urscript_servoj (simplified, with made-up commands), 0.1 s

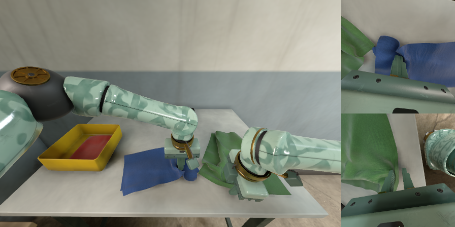R joints 99 53 -82 138 119 -116 39, 410 -193 861, 15 -2 -99, -98 10 -15, 22. L joints 127 2 -115 92 134 -78 103, 484 -38 854, 1 -1 -100, -1 100 -1, 0. Torso joints 188. Base. Head 0 32. Camera 224 -1 1243, 85 0 -52, 0 -100 0
right: servoj([1.7301, 0.9219, -1.4380, 2.4138, 2.0855, -2.0319, 0.6877])
right: rq_move(203)
left: servoj([2.2115, 0.0327, -2.0091, 1.5994, 2.3401, -1.3597, 1.7950])
left: rq_move(255)
set_torso([0.188])
set_base([0.000, 0.000, 0.0000])
set_head([-0.0002, 0.5513])

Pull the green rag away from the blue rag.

right: servoj([1.7531, 0.9207, -1.4369, 2.4173, 2.1139, -2.0385, 0.6975])
left: servoj([2.1985, 0.0307, -2.0250, 1.6017, 2.3262, -1.3564, 1.7952])
left: rq_move(254)
set_torso([0.187])
set_base([0.000, 0.000, 0.0001])
set_head([-0.0023, 0.5509])
